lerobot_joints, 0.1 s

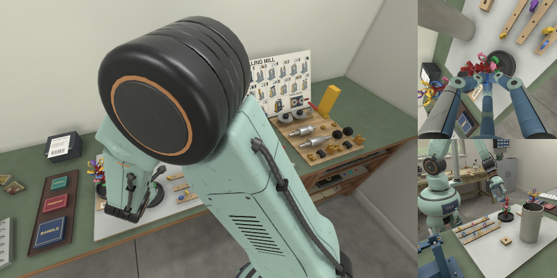R joints -31 23 130 -103 32 -37, 445 145 130, 59 -19 -79, -76 22 -62, 0, tips 0 -9 146, 7 4 146, -5 3 147. Torso joints 285. Base. Camera 35 164 736, 56 -40 -73, -58 -82 0
{"j1.pos": -31.1, "j2.pos": 23.3, "j3.pos": 129.9, "j4.pos": -102.5, "j5.pos": 31.9, "j6.pos": -36.8, "grip.pos": 0, "thumb_x.pos": 0.0, "thumb_y.pos": -9.4, "thumb_z.pos": 146.2, "index_x.pos": 6.5, "index_y.pos": 4.1, "index_z.pos": 146.3, "middle_x.pos": -5.1, "middle_y.pos": 3.4, "middle_z.pos": 146.6, "t1.pos": 284.6, "forward.pos": 0.0, "left.pos": 0.0, "turn_left.pos": 0.0}

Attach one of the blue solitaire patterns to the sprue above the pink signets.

{"j1.pos": -30.6, "j2.pos": 23.1, "j3.pos": 129.6, "j4.pos": -100.8, "j5.pos": 30.9, "j6.pos": -38.8, "grip.pos": 0, "thumb_x.pos": 0.0, "thumb_y.pos": 0.3, "thumb_z.pos": 142.1, "index_x.pos": -4.2, "index_y.pos": -2.7, "index_z.pos": 139.2, "middle_x.pos": 6.0, "middle_y.pos": -3.6, "middle_z.pos": 139.5, "t1.pos": 284.3, "forward.pos": 0.1, "left.pos": 0.1, "turn_left.pos": 0.0}
